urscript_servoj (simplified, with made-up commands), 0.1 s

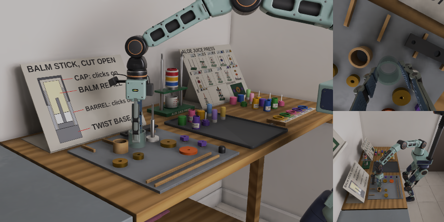R joints -32 72 7 48 -8 60 -2, 581 387 51, 0 1 -100, 65 -76 -1, 53. Torso joints 384. Base. Camera -276 1187 441, 65 -71 -26, -74 -68 1
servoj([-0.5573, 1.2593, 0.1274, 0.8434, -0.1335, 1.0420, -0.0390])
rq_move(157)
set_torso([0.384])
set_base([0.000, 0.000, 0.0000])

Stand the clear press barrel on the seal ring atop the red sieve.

servoj([-0.5566, 1.2425, 0.1280, 0.8533, -0.1328, 1.0482, -0.0386])
rq_move(168)
